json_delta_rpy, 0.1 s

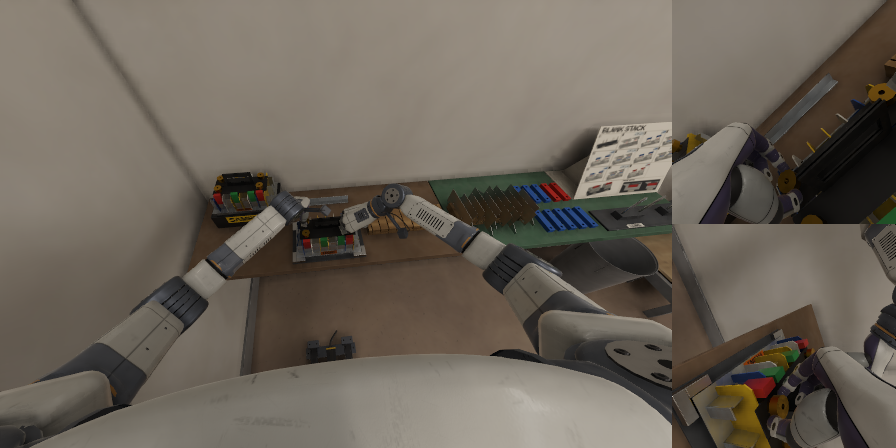R 570 -109 103, 40 16 -90, -34 94 1, 11, tips 14 29 125, 15 65 126, 6 43 73, -10 40 65, -21 39 59. L 628 43 103, 3 0 -100, -98 17 -3, 10, tips 17 -29 124, 15 -65 125, 6 -44 72, -10 -40 64, -21 -40 58. Base. Head -7 53. Camera 122 -8 745, 59 -7 -80, -12 -99 0

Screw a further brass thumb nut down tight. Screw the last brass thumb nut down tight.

{"right": {"position": {"x": -0.4, "y": 0.2, "z": 0.2}, "rotation": {"roll": 0.0, "pitch": 0.1, "yaw": -8.6}, "grip": 0.00, "ring": {"ring_x": 0.0, "ring_y": 0.0, "ring_z": -1.0}}, "left": {"rotation": {"roll": 0.3, "pitch": 0.3, "yaw": -8.6}, "grip": 0.00, "thumb": {"thumb_x": -1.2, "thumb_y": -0.3, "thumb_z": 0.4}, "index": {"index_x": 0.0, "index_y": 1.1, "index_z": 0.2}, "middle": {"middle_x": 0.1, "middle_y": -0.3, "middle_z": -2.4}, "ring": {"ring_x": 0.0, "ring_y": 0.0, "ring_z": -1.2}, "little": {"little_x": 0.5, "little_y": -0.5, "little_z": -1.6}}}
